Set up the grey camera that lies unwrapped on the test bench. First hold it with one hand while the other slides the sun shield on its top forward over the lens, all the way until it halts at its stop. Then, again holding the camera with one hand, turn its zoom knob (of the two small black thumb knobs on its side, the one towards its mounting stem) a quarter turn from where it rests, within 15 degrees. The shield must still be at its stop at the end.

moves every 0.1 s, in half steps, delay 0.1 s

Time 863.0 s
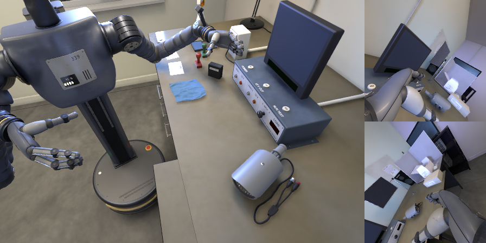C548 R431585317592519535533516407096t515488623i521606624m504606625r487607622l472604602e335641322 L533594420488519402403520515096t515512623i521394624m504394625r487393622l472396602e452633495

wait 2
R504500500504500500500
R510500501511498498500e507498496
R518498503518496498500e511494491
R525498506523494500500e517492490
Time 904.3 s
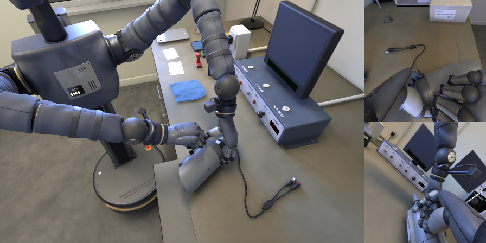C548 R504630340543590502587458527010t515529624i515565625m506544575r490540566l478539560e394559318 L516640339447585496436463567077t514496625i521404625m504404625r487410622l473408608e505543419

hold
hold
hold
R499502498500498500500t500505500i500495500
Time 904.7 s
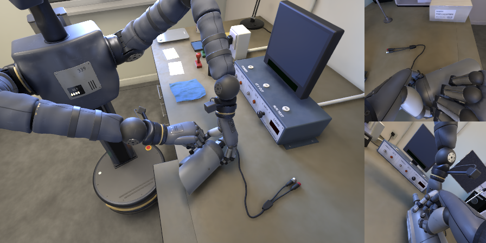C548 R504630340543590502587458527010t515529624i515565625m506544575r490540566l478539560e394559318 L516640339447585496436463567077t515496625i521404625m504404625r487410622l473408608e505543419

R501504497503496501500
R501502497t500505500i500495500
Rt500505500i500499500
hold
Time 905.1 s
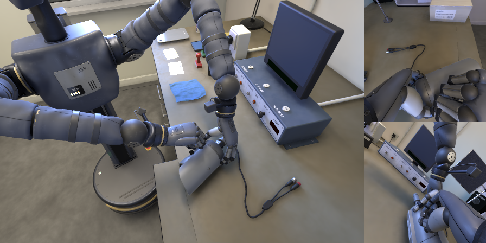C548 R504631340542590504586458528004t516533624i515561626m506544575r490540566l478539560e393562315 L516640339447585496436463567077t515496625i521404625m504404625r487410622l473408608e505543419

R500500500t500505498i501493498m500500499
Rt501517494i503480493m500500497r500500498l501500498
Rt503528487i506470486r500500497
Rt502524490i505475489m500500497r500500497l501500497
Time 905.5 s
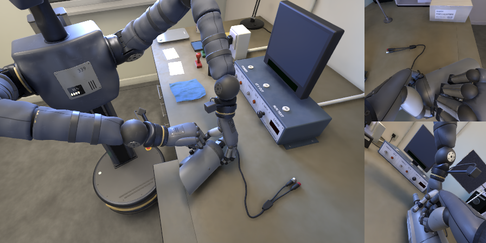C548 R504631340543590504586458528001t516535624i516559625m506544573r490540565l479540559e393562315 L516640339447585496436463567077t515496625i521404625m504404625r487410622l473408608e505543419

Rt501516494i503484494m500500497r500500497
Rt500514495i502485494m500500497r500500497l501500498
Rm500500497r500500497l501500498
R498500501501502497500m500500497r500500497l500500498
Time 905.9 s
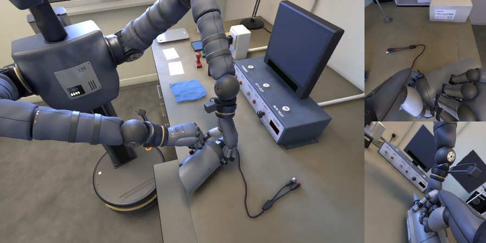C548 R504631340543590504586458528001t516535624i516559625m507544569r490540561l479540556e393562315 L516640339447585496436463567077t515496625i521404625m504404625r487410622l473408608e505543419

R498500501504506495500
R498502501509512492500i503485495m500500497r500501497l500500498e505484511
R497502499513516487500t501516494i503483494m500500497l500501498
R496502500514520484500t502519493i504480492m500500497e502490508
